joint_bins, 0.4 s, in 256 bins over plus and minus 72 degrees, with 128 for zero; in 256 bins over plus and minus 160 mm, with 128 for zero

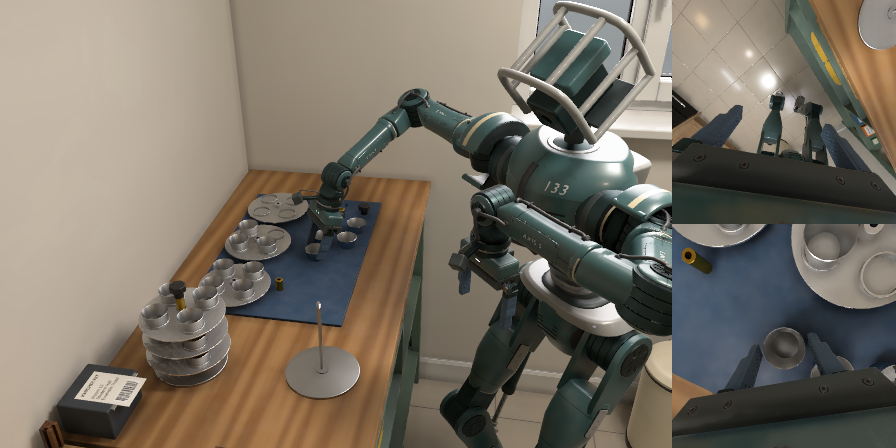R joints 76 94 -97 109 -104 52 22, 389 -486 36, 33 -2 -95, -4 -100 1, 64. L joints 109 42 -89 126 109 -93 84, 329 126 235, 0 0 -100, 0 -100 0, 110. Torso joints 417. Base. Camera 1014 917 1021, -38 -77 -51, -89 46 -4

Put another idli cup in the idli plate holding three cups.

128 128 128 128 128 128 128 100 128 128 128 128 128 128 128 255 128 128 128 128
